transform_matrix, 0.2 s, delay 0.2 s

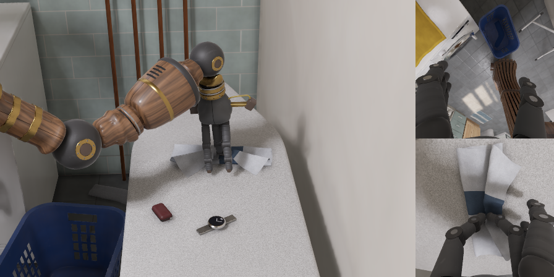R 665 -422 909, 11 -9 -99, -80 -60 -3, 0, tips 0 -7 146, 23 82 144, 0 10 147, -23 78 145. L 435 370 1169, 0 0 -100, 0 -100 0, 126, tips 0 76 145, 23 -74 147, 0 -74 147, -23 -74 147. Camera -302 -1264 1755, 62 57 -54, 67 -74 -1
right matrix: 0.595 -0.797 0.108 0.665 -0.792 -0.603 -0.088 -0.422 0.135 -0.033 -0.990 0.909; gripper: 0.000; thumb: 0.000 -0.007 0.146; index: 0.023 0.082 0.144; middle: 0.000 0.010 0.147; ring: -0.023 0.078 0.145
left matrix: 1.000 0.001 0.000 0.435 0.001 -1.000 0.000 0.370 0.000 0.000 -1.000 1.169; gripper: 0.126; thumb: 0.000 0.076 0.145; index: 0.023 -0.074 0.147; middle: 0.000 -0.074 0.147; ring: -0.023 -0.074 0.147

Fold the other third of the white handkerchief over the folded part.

right matrix: 0.592 -0.799 0.107 0.665 -0.795 -0.601 -0.088 -0.424 0.135 -0.032 -0.990 0.908; thumb: 0.000 0.005 0.140; index: 0.023 0.079 0.145; middle: 0.000 -0.007 0.139; ring: -0.023 0.079 0.145
left matrix: 1.000 -0.001 -0.001 0.437 -0.001 -1.000 0.000 0.369 -0.001 0.000 -1.000 1.168
